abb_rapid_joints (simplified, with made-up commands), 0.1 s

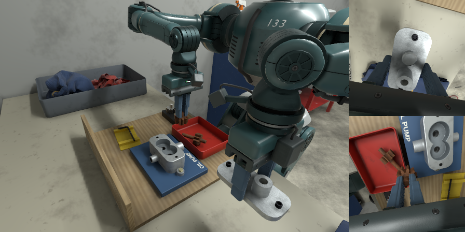R joints 98 21 -96 111 -84 85 -1, 365 -22 137, 1 0 -100, 100 1 1, 11. L joints 93 61 -86 110 -87 96 -40, 429 278 164, 0 1 -100, -100 -1 0, 58. Torso joints 355. Base. Camera 667 398 432, -47 -72 -51, -84 54 1
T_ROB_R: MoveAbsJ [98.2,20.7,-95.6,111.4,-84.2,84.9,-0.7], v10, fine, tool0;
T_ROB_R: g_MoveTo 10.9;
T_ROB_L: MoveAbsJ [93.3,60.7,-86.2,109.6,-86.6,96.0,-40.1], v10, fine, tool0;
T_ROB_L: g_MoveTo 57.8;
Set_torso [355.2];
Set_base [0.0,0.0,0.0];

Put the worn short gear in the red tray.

T_ROB_R: MoveAbsJ [98.3,23.8,-95.7,123.7,-85.0,84.1,8.5], v500, fine, tool0;
T_ROB_R: g_MoveTo 0.4;
T_ROB_L: MoveAbsJ [93.3,60.6,-86.2,109.7,-86.5,96.1,-40.0], v10, fine, tool0;
T_ROB_L: g_MoveTo 47.9;
Set_base [-0.2,0.1,0.0];
